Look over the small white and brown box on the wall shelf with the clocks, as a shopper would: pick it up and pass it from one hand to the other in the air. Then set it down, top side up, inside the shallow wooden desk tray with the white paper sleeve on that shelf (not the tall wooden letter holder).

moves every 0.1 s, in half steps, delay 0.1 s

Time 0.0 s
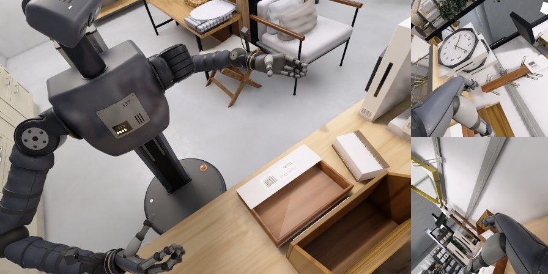C550 R445631289570483569566478428096t515488623i521606624m504606625r487607622l472604602e320642294 L542620405522487403403488480096t515512623i521394624m504394625r487393622l472396602e436642477

hold
L501502498503500499500
L505506496506502497500e507510495
L509512491512502495500e516522488
L517520486516502491500
L521526482522504489500e532516495
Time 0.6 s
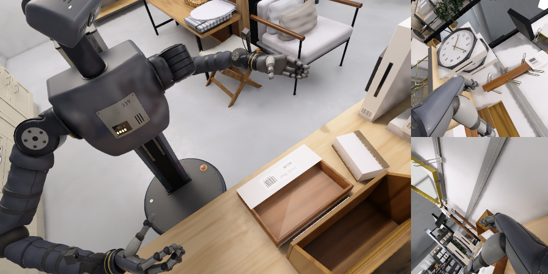C550 R445631289570483569566478428096t515488623i521606624m504606625r487607622l472604602e320642294 L543622403521493402402492480096t515512623i521394624m504394625r487393622l472396602e438644476

L526532478527506488500e541520493
L529536477531506485500e545532481
L531538476534508484500e547534478
L535540474533508486500e551516490
L540542474532506488500
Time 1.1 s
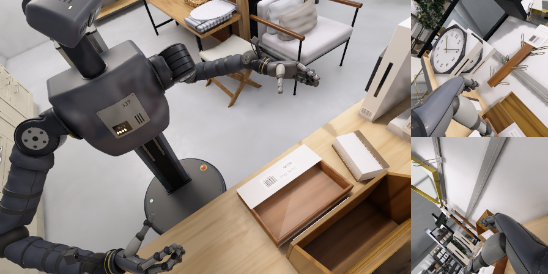C550 R445631289570483569566478428096t515488623i521606624m504606625r487607622l472604602e320642294 L551632397515517403401509486096t515512623i521394624m504394625r487393622l472396602e448652472

L542546473534506489500
L548548472535508490500
L557552467535506494500
L565556461534504501500
L572556457531500506500
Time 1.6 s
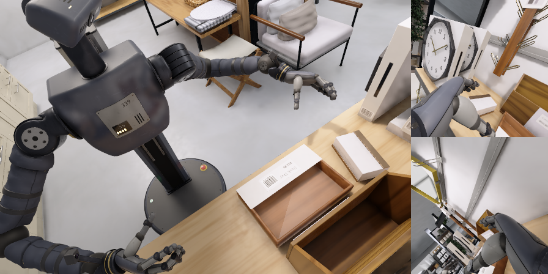C550 R445631289570483569566478428096t515488623i521606624m504606625r487607622l472604602e320642294 L564646390511546412402519498096t515512623i521394624m504394625r487393622l472396602e466649473

L576554458527494513500
L576550458523488517500
L576546458519484520500
L567540462516482520500
L554532468513482518500
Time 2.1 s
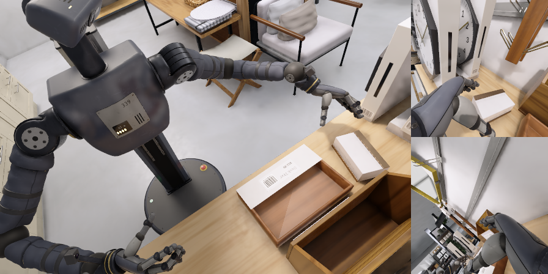C550 R445631289570483569566478428096t515488623i521606624m504606625r487607622l472604602e320642294 L586662378509566426400504491096t515512623i521394624m504394625r487393622l472396602e495648461

L537520479509486512500
L523512488507490508500
L513506493504494505500
hold
hold
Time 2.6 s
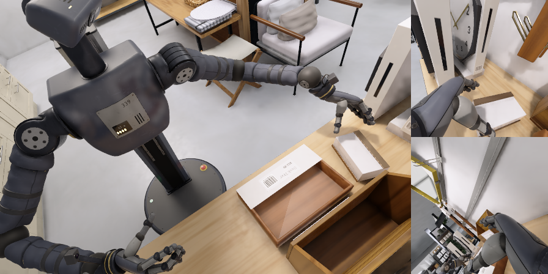C550 R445631289570483569566478428096t515488623i521606624m504606625r487607622l472604602e320642294 L592665375510571430401497483096t515512623i521394624m504394625r487393622l472396602e502647456

hold
hold
L499510493
L501520487
L501530482
L499534477
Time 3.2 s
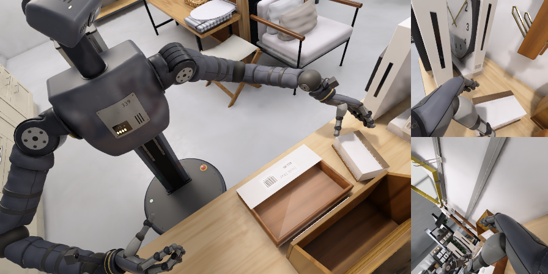C550 R445631289570483569566478428096t515488623i521606624m504606625r487607622l472604602e320642294 L592668373510571430401497483096t515512623i521394624m504394625r487393622l472396602e502648454

L499536477
L501534478
L502530480
L500524484t500496501i500504501m500504500r500504500l500503502
L499514490t500489501i500512501m500512500r500512500l500509505
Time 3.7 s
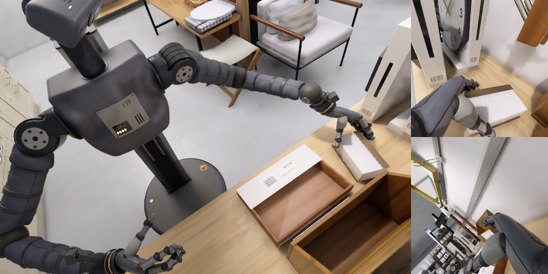C550 R445631289570483569566478428096t515488623i521606624m504606625r487607622l472604602e320642294 L592678367510571430401497483096t515511623i521395625m504395625r487394622l472396603e502653449

L500508496i500513501m500512500r500512500
L501504498t500488500i500511500m500512500r500512500l501509504
Lt500494501i500501500m500499500r500503500l501503501
Lt500483502i500504501m500499500r500502500l500499500
Lt500472501i499509502m500502500r500503500l500499500
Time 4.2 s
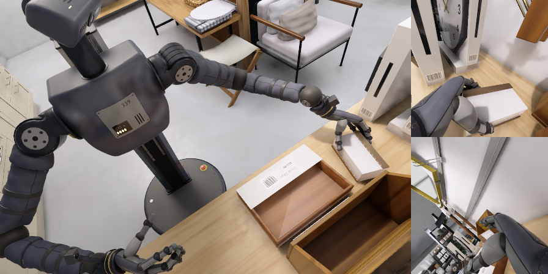C550 R445631289570483569566478428096t515488623i521606624m504606625r487607622l472604602e320642294 L592679366510571430401497483082t516502624i521406625m504404625r488406621l472405607e502654448

Li499511502m500505500l500499500
Lt500473499i499515501m500508500l500502501
L500502500t500475499i500516500r500505501
Ll500503501
L500500500t499474499i500514501
L500490500l500501500e506490506
L500478500l500503501
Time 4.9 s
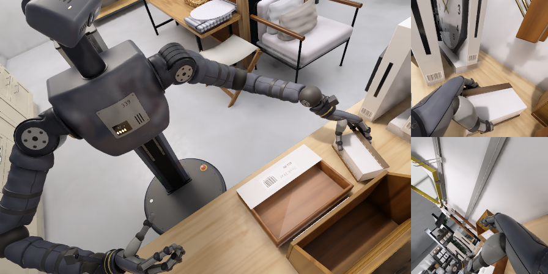C550 R445631289570483569566478428096t515488623i521606624m504606625r487607622l472604602e320642294 L592679366510571430401497483078t516500625i521406626m504406625r487406622l472405607e502654448

L495460497496502503500
L484444496492502502500
L468434492489506503500
L453434486488510505500
R502500501496502503500 L441442479491516504500
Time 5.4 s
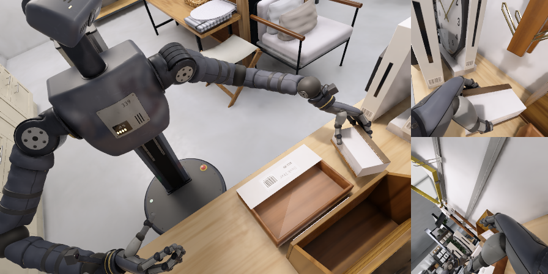C550 R445631289570483569566478428096t515488623i521606624m504606625r487607622l472604602e320642294 L588667364506567426401494487078t515499625i521406626m504406625r487406622l472405607e503651451

R505502503493504505500 L430450473493520501500
R510504503489506508500 L426460468497524498500e496490520
R511506504485508510500 L423468466500526496500e498486520
R518506505481510514500 L419472460501528494500
R521506507477512517500 L417476456500530491500
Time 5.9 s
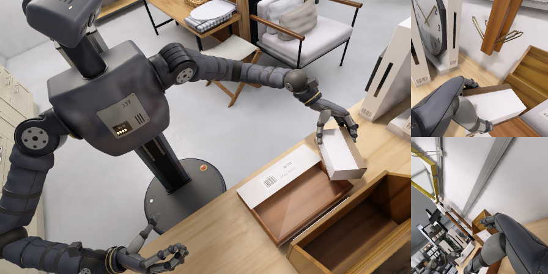C550 R447633290575494566563476427096t515488623i521606624m504606625r487607622l472604602e320641293 L568655356492565425400495507078t515499625i521406626m504406625r487406622l472405607e501648456

R524508506474514518500 L415478451499532490500
R524508506472516517500 L414480448499532490500
R526506507472516517500 L415482446498532487500
R527506508474516518500 L415484446498530487500e516490493
R529504509474516518500 L415486446496530486500e520490488
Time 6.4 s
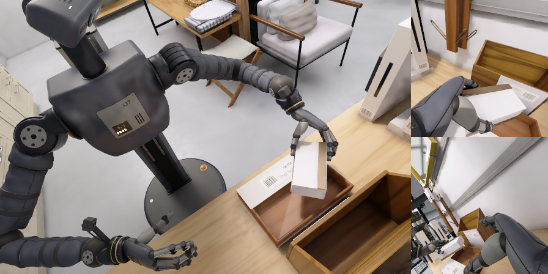C550 R455636291582521554558467425096t515488623i521606624m504606625r487607622l472604602e322638290 L545650342477567429407505535078t515500625i521406626m504406625r487406622l472405607e503647456

R532504513474516518500 L415486446496532486500
R535502515476518519500 L415488446495532484500
R537498516478518520500 L418488446495532484500
R541496521479516521500 L419488448494532485500
R547496526480516523500e578478466 L422488450493532484500
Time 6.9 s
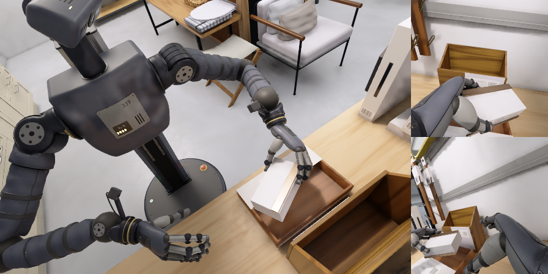C550 R464637294583545533552459425096t515488623i521606624m504606625r487607622l472604602e331634283 L522648327467569436422519560078t515500625i521406626m504406625r487406622l472405607e509645450

R552494531484516525500e595472465 L425490454493530484500
R551490533487514527500e603470470 L432490458494526485500
R545490530491512525500 L442492464495522488500
R535490524493510521500 L455494470496518491500
R523494520496506516500 L468494480497514494500
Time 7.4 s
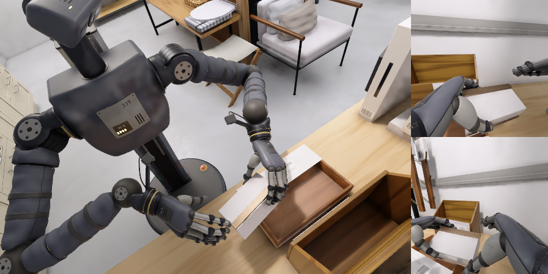C550 R476636302573566516552461424096t515488623i521606624m504606625r487607622l472604602e355628276 L503646316461571442443531576078t515500625i521407626m504406625r487406622l472405607e515646439

R514496512499504511500 L479496488497508496500
R506498506499502506500 L490496494497504498500
hold
hold
hold
R505510498501500498500
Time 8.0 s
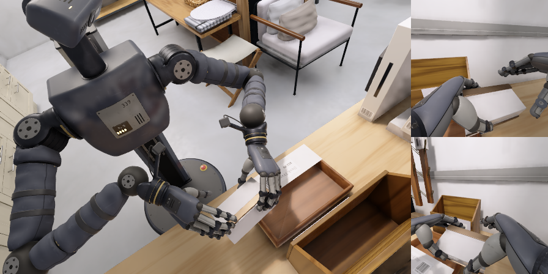C550 R479635304569572513553464423096t515488623i521606624m504606625r487607622l472604602e365625275 L499645313460571443448534578078t515500625i521407626m504406625r487406622l472406607e516647435

R513520498
R519528499502498497500
R522532498e507518508
R520532497502498497500e506514506
R517528498t500504501i500496501m500496500r500496500l500497502e506514506
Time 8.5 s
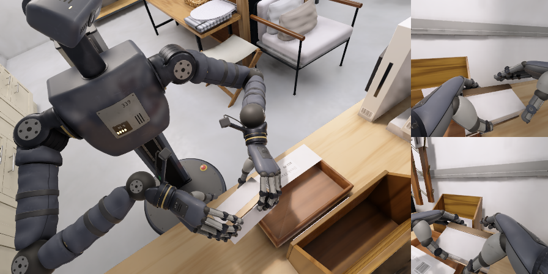C550 R483642303570570515553464423096t515488623i521606624m504606625r487607622l472604602e366630277 L500645313460571443448534578078t515500625i521407626m504406625r487406622l472406607e516647435

R512520500501498498500t500512501i500488501m500488500r500488500l500491505e503514506
R506510501t500511501i500487501m500488500r500488500
Rt500512500i500489500m500488500r500488500l501491504
R500500500t500505501i500500501m500501500r500496500l501500500
R500500500t500516502i500496501m500501500 Lt499473499m501506500r501504500l499502501
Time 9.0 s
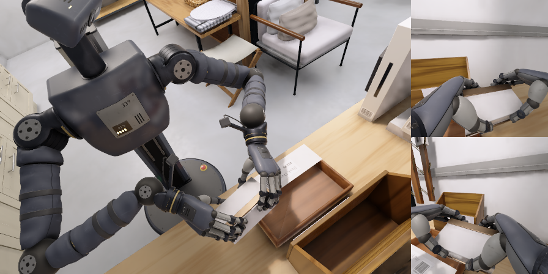C550 R486645303571569516553463423081t515497624i521593625m504594625r488594622l472596607e367632278 L500645313460571443448534578079t515500625i521407626m504406625r487406622l472406607e516647435

Rt500526501i500490501m500498500r500497500l501500500
Rt501527500i500488501m500495500
Rt501527499i499487500m500494500r500495500l500498501
Ri499486500m500494500
Rl500498501
Ri500487501r500495500 L500500500t499480500i500510501m501505500r501503500l500502501
Rm500495500l501498501 Lt500493500i500503500m500502500r500501500l500501500
L501498503t500501500i500499500m500499500r500499500l500499500
L501496503500500500500t500502500i500498500m500498500r500498500l500498499
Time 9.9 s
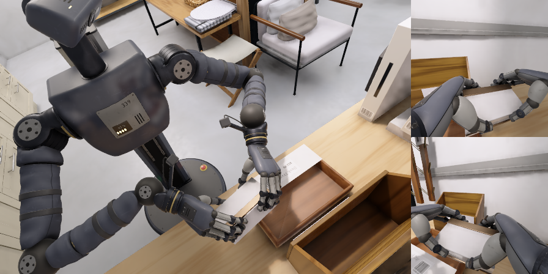C550 R486646303570569516553464424078t516500625i521593626m504594625r487593621l472597606e367632278 L500645313460571443448534578079t515500624i521406626m504405626r488405622l471404607e516647435

L499498502t500502500i500497500m500496500r500496500l500497499
Lt500503500i500497500m500495500r500495500l500496498
L499500502t500510499i500492499m500491500r500490500l500489494
L503492506500500504500m500492500l500491495
R501498503t499527500 L511482513500500509500i500495499l501495497
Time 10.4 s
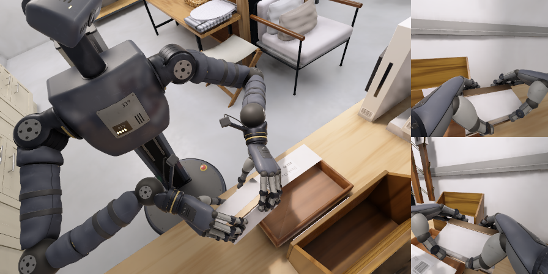C550 R486646303570569516553464423078t516500625i521593626m504594625r487593621l472597606e367632278 L500645313460571443448534578092t515506624i521400626m504399626r487398622l471399604e516647436

R510500506504500500500 L519470520501502514500i500498499l501500500
R523504508509500500500 L528464527501502514500
R542508512515500502500 L538460535502502513500
R559512517520502504500 L545462543501504510500t500498501i500499500m500502500r500502500l500502502
R577518522526502507500e579498519 L554466551502508501500e500448550
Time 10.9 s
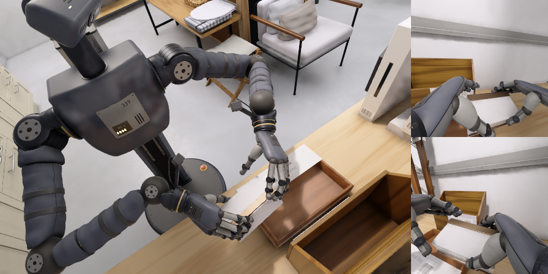C550 R491647305570569521554469421078t516500625i521593626m504594625r487593621l472597606e372633279 L506637320452567444445527579096t515512623i521398626m504394626r487393622l472395602e520635443

R588524526525504512500e591492525 L560472556499510493500
R594526525522506519500e603482532 L554480555498510487500
R592528524514506524500 L543488547497510485500l500501501
R574526518506506526500 L530492533498510487500
R555520512499504522500e574460532 L518496521498508492500l500500501
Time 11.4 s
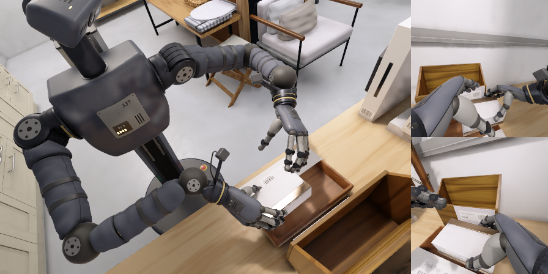C550 R514654312560573532553494415078t516500625i521593626m504594625r487593621l472597606e397630287 L520630334452570447454531583096t515510624i521397625m504396626r487395622l472397603e516632453

R536512506498502515500e551458519 L506498510498504495500
R520506502497502510500t498527499e531468510
R507504499e513486505
Re504492500
R498498499
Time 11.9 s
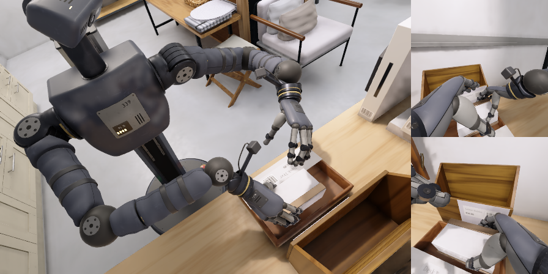C550 R523658314550581530551500414078t515500625i521593626m504594625r487593621l472597606e409622293 L522630336453571448458534584096t515510624i521397625m504396626r487395622l472399604e515634454

L500500500
hold
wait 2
R498496499
hold
hold
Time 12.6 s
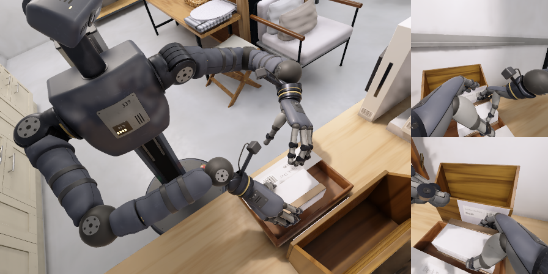C550 R523658314551581530551500414078t515500625i521593626m504594625r487593621l472597606e409621293 L522630336453571448458534584096t515510624i521397625m504396626r487395622l472399604e515634453

hold
R500510500500500500500
R500522500499498502500
R499532502500498504500
R501538503
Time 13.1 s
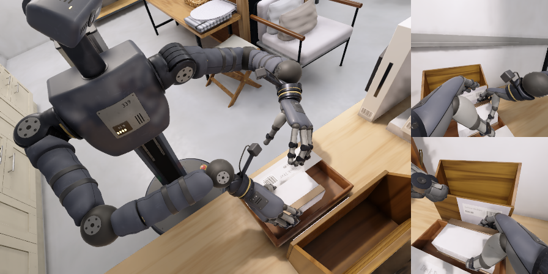C550 R523661314549582530552500415078t515500625i521593626m504594625r487593621l472597606e409622293 L522630336453571448458534584096t515510624i521397625m504396626r487395622l472399604e515634453

R500540500500498500500
R500538500
R498532499
R499526502
R499516502
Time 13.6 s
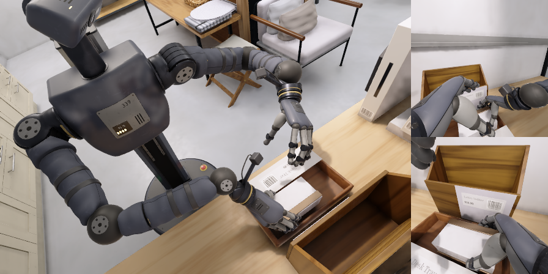C550 R523672314548582530553500415078t515500625i521593626m504594625r487593621l472597606e409628295 L522630336453571448458534584096t515510624i521397625m504396626r487395622l472399604e515634453

R499510502
hold
Rt500526500m501495500r501494501l498497501
R501506498
hold
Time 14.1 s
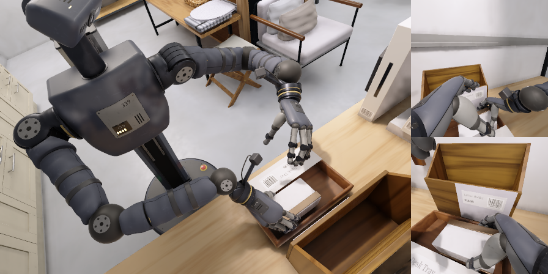C550 R523673314548583529553499415078t515500625i521593626m504594625r488593621l474599605e409629296 L522630336453571448458534584096t515510624i521397625m504396626r487395622l472399604e515634453

Rt500520501i500490501m500497500r500496500
R498504499t499507501i500497500m500499500r500499500l499499500
R497502501t499500500i500501500m500501500r500501500l500501499
Rt499499500i500503500m500503500r500503500l500503499
Rt499499500i500504500m500504500r500504500l499503498
R500498500t500499500l499503498
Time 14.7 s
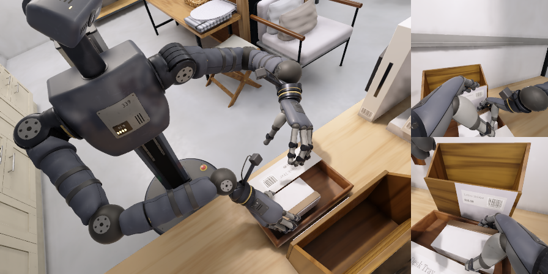C550 R522673314548582529553499415083t515496624i522595626m505595626r488594622l474599605e409629296 L522630336453571448458534584096t515510624i521397625m504396626r487395622l472399604e515634453

R501494498m500502500r500502500l499502499e502490497
R501486498m500503500r500503500l498504498
R500476500t500496500i500504500m500505500r499506500l499501500
R499464502l499499501
R497452501t500496499i499504499m500503499r499504500l500499501
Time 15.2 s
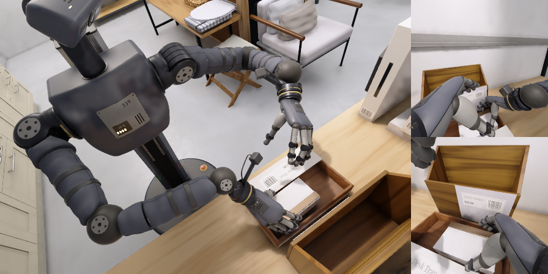C550 R523670314548582530553500415090t515495625i522599626m504600626r488600622l473604602e409627295 L522630336453571448458534584096t515510624i521397625m504396626r487395622l472399604e515634453

R490440501499500497500t500495499i499505499m500505500r500505500l500501499
R477430504502500492500e481474473
R456428510503500486500e460482462
R438432514503500481500t500501500i500499500m500498499r500498500l499501500e443498459
R427446517504500480500t500502501i500498501m500497500e434514463
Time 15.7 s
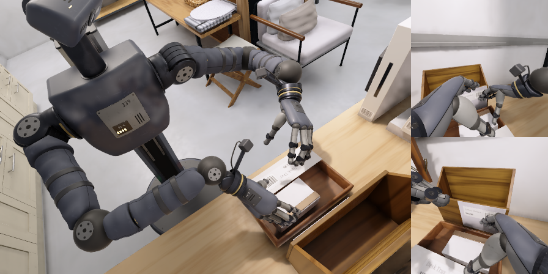C550 R518654315553579531553498415096t515488623i521605624m504606626r487607622l473601604e405622289 L522630336453571448458534584096t515510624i521397625m504396626r487395622l472399604e515634453

R426460518504500480500i500499501e432520469
R438474516502500483500e444520478
R457484511502500488500e459516487
R478494506
hold
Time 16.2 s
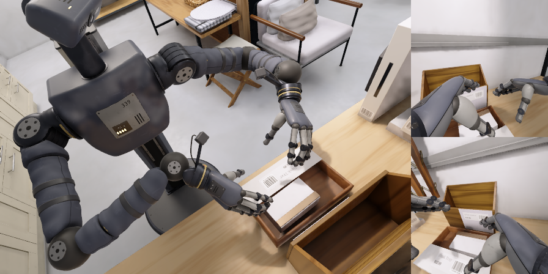C550 R501643319566568533551492414096t515490624i521603625m504603626r487604622l472603603e390626282 L522630336453571448458534584096t515510624i521397625m504396626r487395622l472399604e515634453

R500500500
hold
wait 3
R500502500
hold
hold
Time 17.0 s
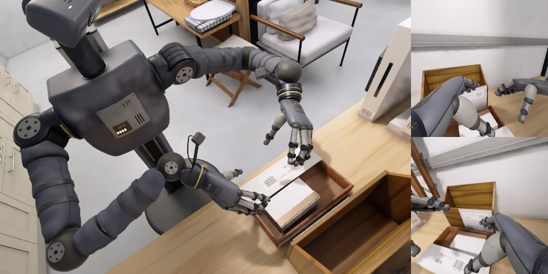C550 R501643319566568533551492415096t515490624i521603625m504603626r487604622l472603603e389626282 L522630336453571448458534584096t515510624i521397625m504396626r487395622l472399604e515634453

hold
hold
hold
hold
hold
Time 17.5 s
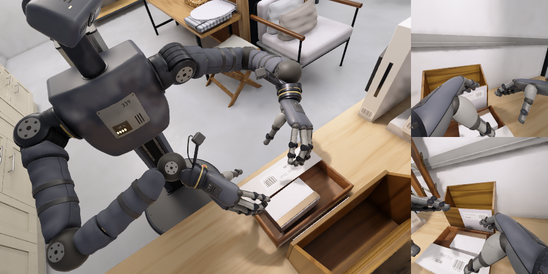C550 R501643319566568533551492415096t515490624i521603625m504603626r487604622l472603603e389626282 L522630336453571448458534584096t515510624i521397625m504396626r487395622l472399604e515634453

hold
hold
hold
hold
hold
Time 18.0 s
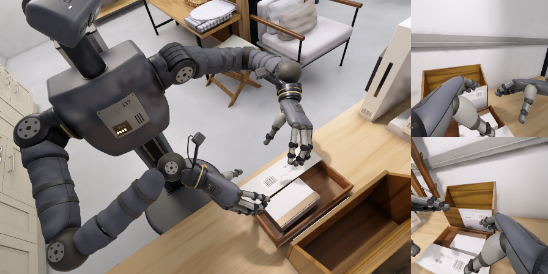C550 R501643319566568533551492415096t515490624i521603625m504603626r487604622l472603603e389626282 L522630336453571448458534584096t515510624i521397625m504396626r487395622l472399604e515634453

done
